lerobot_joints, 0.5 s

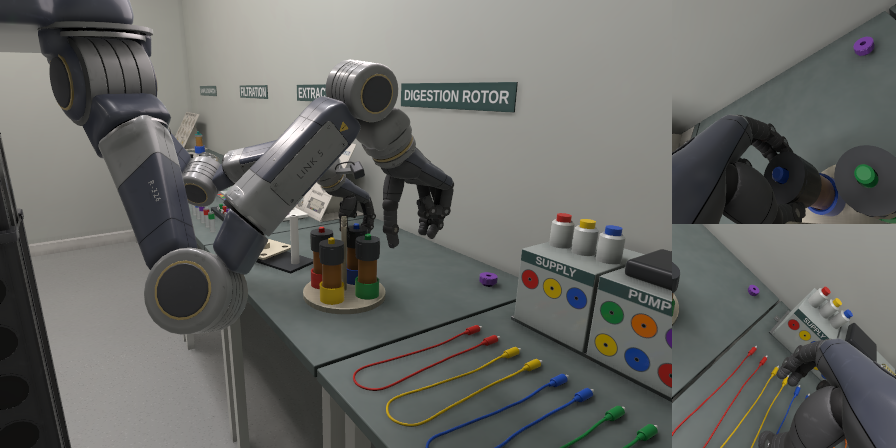R joints 71 43 -43 106 49 -97 -11, 449 -381 1034, 1 0 -100, 99 15 1, 57, tips 15 10 124, 24 83 125, 6 83 125, -10 40 66, -21 39 60. L joints -10 46 -42 68 -4 -86 61, 578 -25 916, 1 0 -100, -97 -25 -1, 43, tips 13 -17 124, 24 -76 125, 6 -75 125, -10 -40 61, -21 -39 55. Torso joints 632. Base. Camera 26 -891 1245, 48 83 -29, 87 -50 -1
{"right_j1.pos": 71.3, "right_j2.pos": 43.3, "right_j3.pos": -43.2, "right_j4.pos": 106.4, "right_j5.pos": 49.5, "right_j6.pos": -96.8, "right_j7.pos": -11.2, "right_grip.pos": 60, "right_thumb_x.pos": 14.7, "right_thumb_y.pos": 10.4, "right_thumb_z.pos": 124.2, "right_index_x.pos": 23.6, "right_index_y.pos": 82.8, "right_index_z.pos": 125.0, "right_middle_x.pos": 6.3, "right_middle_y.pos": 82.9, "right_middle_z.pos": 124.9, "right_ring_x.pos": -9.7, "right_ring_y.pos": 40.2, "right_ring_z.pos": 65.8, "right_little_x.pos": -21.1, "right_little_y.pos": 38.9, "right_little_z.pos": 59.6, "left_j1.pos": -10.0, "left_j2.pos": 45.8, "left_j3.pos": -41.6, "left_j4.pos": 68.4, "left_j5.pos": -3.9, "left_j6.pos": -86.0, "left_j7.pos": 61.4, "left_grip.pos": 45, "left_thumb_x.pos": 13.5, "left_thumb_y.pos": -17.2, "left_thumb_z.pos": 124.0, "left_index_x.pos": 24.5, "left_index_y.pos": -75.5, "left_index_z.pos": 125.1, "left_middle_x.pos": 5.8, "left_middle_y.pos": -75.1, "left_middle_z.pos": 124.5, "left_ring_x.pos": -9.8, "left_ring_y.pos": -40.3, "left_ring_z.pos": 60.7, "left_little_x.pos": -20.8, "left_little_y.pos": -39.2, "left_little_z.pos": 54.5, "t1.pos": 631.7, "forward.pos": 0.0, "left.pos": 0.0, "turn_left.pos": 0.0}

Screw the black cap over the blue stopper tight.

{"right_j1.pos": 70.8, "right_j2.pos": 43.7, "right_j3.pos": -43.2, "right_j4.pos": 105.7, "right_j5.pos": 49.5, "right_j6.pos": -96.5, "right_j7.pos": -11.1, "right_grip.pos": 59, "right_thumb_x.pos": 14.4, "right_thumb_y.pos": 10.6, "right_thumb_z.pos": 124.4, "right_index_x.pos": 24.3, "right_index_y.pos": 83.1, "right_index_z.pos": 125.0, "right_middle_x.pos": 6.1, "right_middle_y.pos": 83.2, "right_middle_z.pos": 125.1, "right_ring_x.pos": -9.8, "right_ring_y.pos": 40.2, "right_ring_z.pos": 65.6, "right_little_x.pos": -20.9, "right_little_y.pos": 38.8, "right_little_z.pos": 59.7, "left_j1.pos": 6.5, "left_j2.pos": 45.3, "left_j3.pos": -46.5, "left_j4.pos": 68.6, "left_j5.pos": 35.6, "left_j6.pos": -65.2, "left_j7.pos": -6.1, "left_grip.pos": 30, "left_thumb_x.pos": 18.8, "left_thumb_y.pos": -58.0, "left_thumb_z.pos": 110.1, "left_index_x.pos": 22.0, "left_index_y.pos": -53.5, "left_index_z.pos": 120.2, "left_middle_x.pos": 5.1, "left_middle_y.pos": -55.8, "left_middle_z.pos": 117.8, "left_ring_x.pos": -9.8, "left_ring_y.pos": -41.3, "left_ring_z.pos": 56.9, "left_little_x.pos": -21.1, "left_little_y.pos": -40.4, "left_little_z.pos": 52.0, "t1.pos": 630.4, "forward.pos": 0.1, "left.pos": 0.1, "turn_left.pos": 0.0}
